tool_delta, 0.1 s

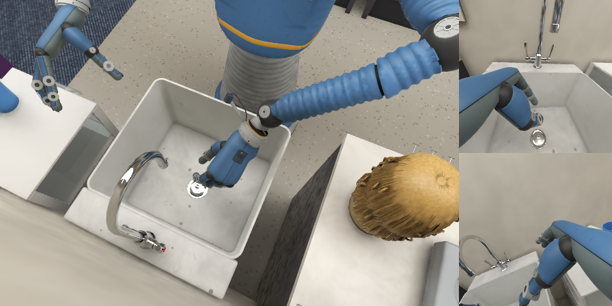R -407 680 476, 44 60 -67, -79 -8 -60, 154, tips 26 -17 196, 37 167 199, 7 168 200, -22 168 194. L -96 914 317, -56 82 15, 27 1 96, 15, tips 26 -46 198, 29 -104 200, 11 -70 119, -18 -65 107. Camera 1771, 0 93 38, 100 0 0

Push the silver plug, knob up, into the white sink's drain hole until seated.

R501500500500500500500 L528500446499503500501t500500500i500500500m500500500r500500500
